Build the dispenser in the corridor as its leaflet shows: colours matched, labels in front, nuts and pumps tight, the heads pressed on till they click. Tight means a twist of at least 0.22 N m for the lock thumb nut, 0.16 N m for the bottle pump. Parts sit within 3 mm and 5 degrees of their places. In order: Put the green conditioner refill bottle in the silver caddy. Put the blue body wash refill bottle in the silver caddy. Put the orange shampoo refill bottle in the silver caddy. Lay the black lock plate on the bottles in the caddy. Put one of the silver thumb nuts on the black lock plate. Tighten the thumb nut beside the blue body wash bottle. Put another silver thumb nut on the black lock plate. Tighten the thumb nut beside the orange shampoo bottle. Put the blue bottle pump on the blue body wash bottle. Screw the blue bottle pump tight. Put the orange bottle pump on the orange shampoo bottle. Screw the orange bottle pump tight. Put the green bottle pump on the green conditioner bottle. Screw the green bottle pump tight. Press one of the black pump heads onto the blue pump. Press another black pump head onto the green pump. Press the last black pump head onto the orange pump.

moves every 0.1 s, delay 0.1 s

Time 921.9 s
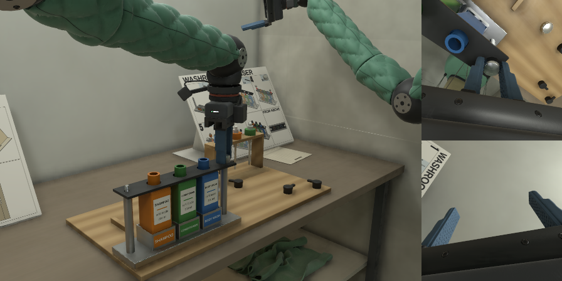C516 R524498600404525490481412457110e632551513 L509576469500600499535501594025e454485361

L502498499500515500500
L502498499500513500500
hold
L501498499
hold
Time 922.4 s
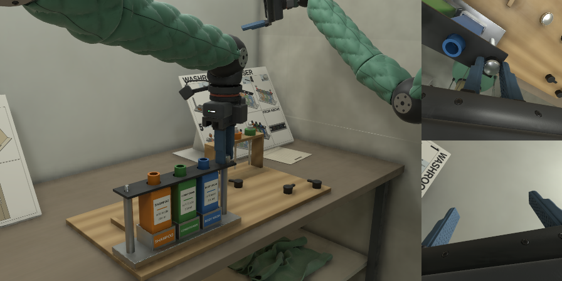C516 R524498600404525490481412457110e632551513 L510576469500600500547500588025e454484362

L501498499500501500515
L501498499500501500511
L501496499500500500500
L501488500500499500500e499495505
L501480503500496500500e498491506
L499478516500487500500e500495515
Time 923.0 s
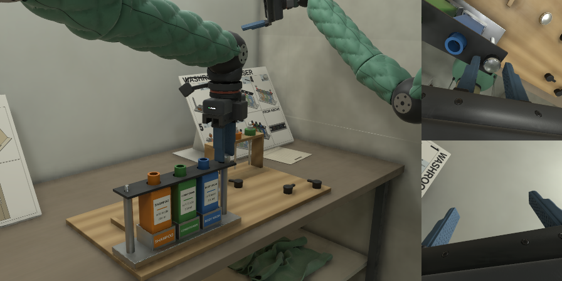C516 R524498600404525490481412457110e632551513 L510574469500600500547500588036e454483362

L497483529500478500500e503502525
L496498540500471500500
L496514544500467501504
L496526543500464501500
L496530540500463501505
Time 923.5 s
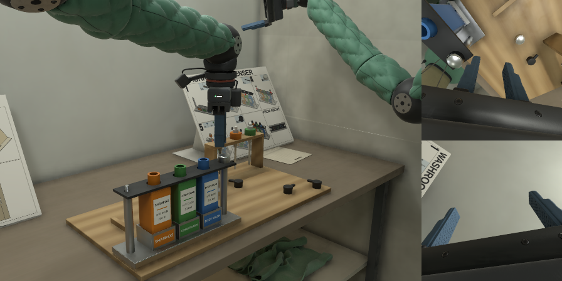C516 R524498600404525490481412457110e632551513 L508573486500600499503501600037e456485373

L497536534501463500500
L498540529501464501500e521532529
L498545521501467501500e521532523
L499545514501472501500e520531518
L499539506500481500500
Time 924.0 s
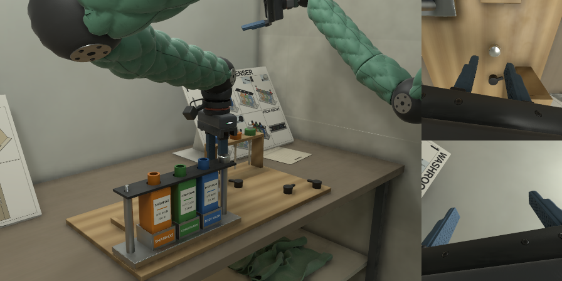C516 R524498600404525490481412457110e632551513 L506593501500600499445501584041e464500386

L499528502500490500500
L499513500501496501500
L501504498
L500499498
hold
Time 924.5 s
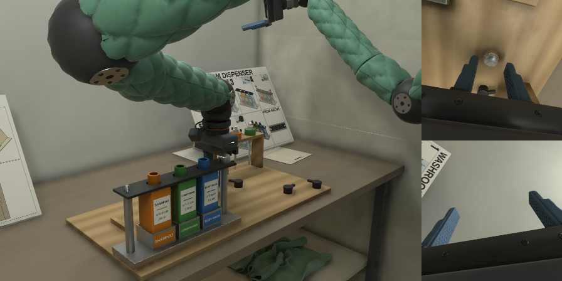C516 R524498600404525490481412457110e632551513 L506603503500600500434500575041e469508388

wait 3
L500499499
hold
L500499499
hold
hold
L501506499500500499500
L502514499
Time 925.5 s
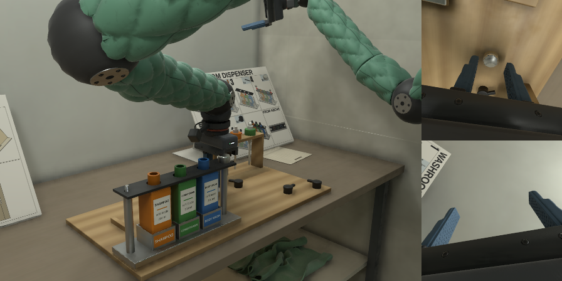C516 R524498600404525490481412457110e632551513 L505603503500600500434500575041e469508388

L502517499
L501514499500500500460
L500508499500500500460
L501501499500500500460
L500487499500497500474
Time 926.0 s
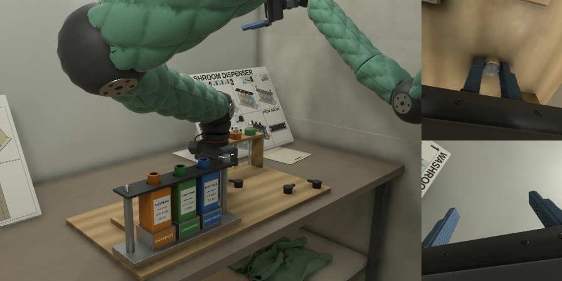C516 R524498600404525490481412457110e632551513 L506610503501600499434501575025e471511389

L499475497500492500500
L496461491500483500500e491488491
L492455483500475500500e487486483
L487454475500470500500
L483460467500466500500
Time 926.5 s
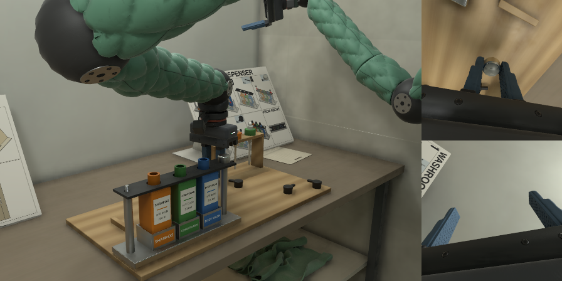C516 R524498600404525490481412457110e632551513 L503594499500600500416500554025e467506383

L480466461500462500500
L478472458500461500500
L477476456499459500500e492493456
L476479455499458499500
L476481455500457500500
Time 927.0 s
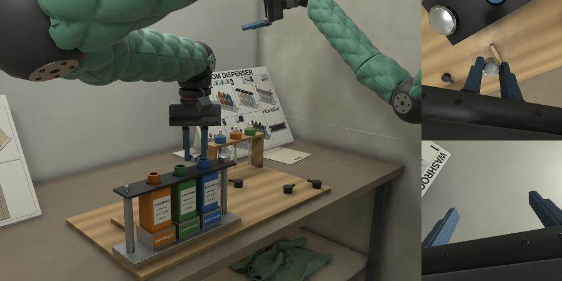C516 R524497600404525490481412457110e632551513 L493579478500600500401500489025e461502360

L476482454500457500500
L477482455500458500500
L476482455500458500500e500489457
L476482454499458500500e500486457
L477482455499460500500e501484458
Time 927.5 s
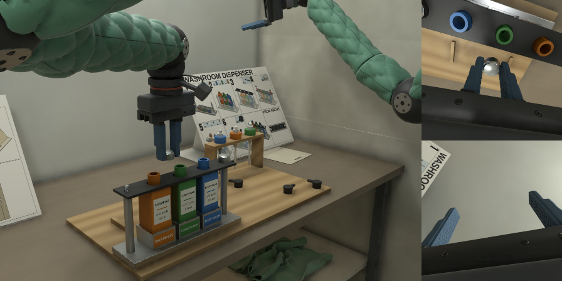C516 R524497600404525490481412457110e632551513 L480570455500600501436501423025e460498333

L477482455500462500500
L476484454500463500500
L478495457500468500500
L480507462500472500500
L488518475500481500500
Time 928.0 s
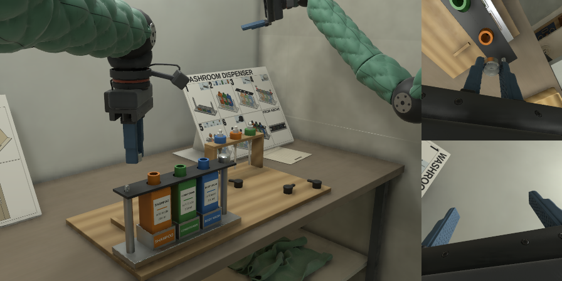C516 R524497600404525490481412457110e632551513 L468565432500600501494501400025e462488309

L495520489500489500500
L501514499
hold
hold
hold
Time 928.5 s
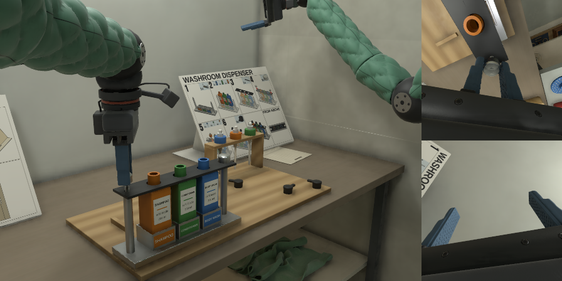C516 R524498600404525490481412457110e632550513 L465572428500600501509501400025e465489304

hold
hold
hold
L502498501
hold
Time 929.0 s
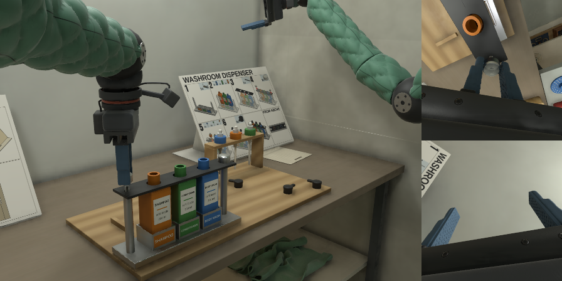C516 R524497600404525490481412457110e632551513 L465572428500600501508501400025e465489303

L503498501500499500500
L502498500
hold
L501500499
L502502500
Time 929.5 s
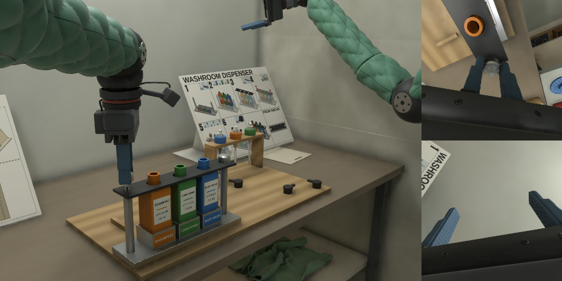C516 R524498600404525490481412457110e632551513 L465572428500600501509501400025e465489304

L502504500
L502504500499500500500
L502504500
L502504500
L501503499500512501500
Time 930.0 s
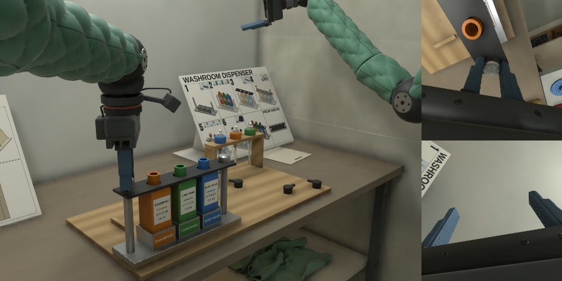C516 R524498600404525490481412457110e632551513 L466575428501600500509500400025e465490305

L501501499500534501500e496497508
L501500499500550500500
L501500500500556500500
L501500500499558500500
L501500500500557500500e495495509
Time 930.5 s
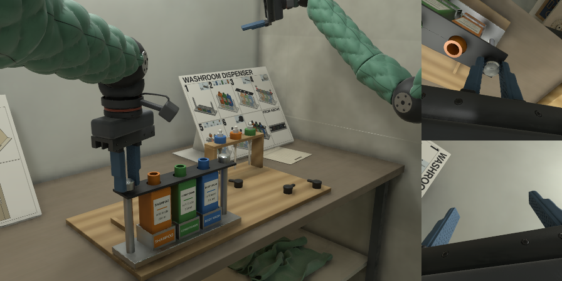C516 R524498600404525490481412457110e632550513 L466575428500600500443500418025e464488305

L501500500500558500500
L501500500500557500500
L501500500500557500500
L502500500500557500500e495495509
L502500500500558500500
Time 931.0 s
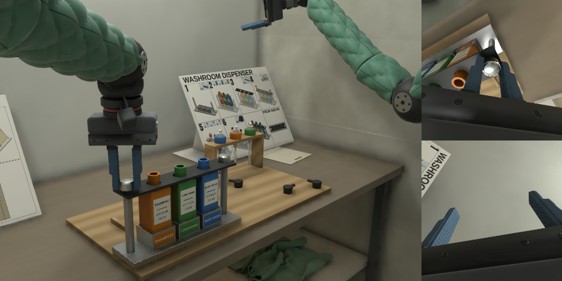C516 R524498600404525490481412457110e632550513 L465575428500600500400500505025e462484306

L502500500500557500500
L502500500500556500500
L502500500500557500500
L502500500500557500500e495494509
L502500500500557500500
